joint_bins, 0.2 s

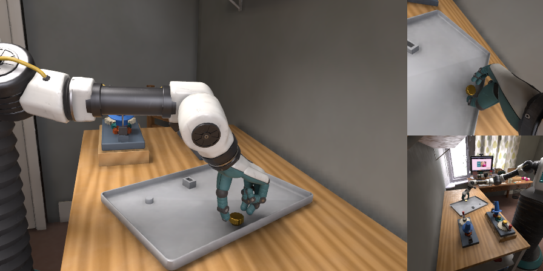R joints 23 55 56 68 -57 -32, 453 -654 34, 0 0 -100, 100 -2 0, 40, tips 15 20 124, 24 75 126, 7 75 125, -10 40 66, -22 39 59. Torso joints 334. Base. Camera 53 -1045 354, 59 75 -29, 79 -61 4

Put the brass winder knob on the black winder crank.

131 124 121 126 130 122 82 128 130 128 128 126 128 128 126 127 128 128 128 128 128 128 128 128 128 128
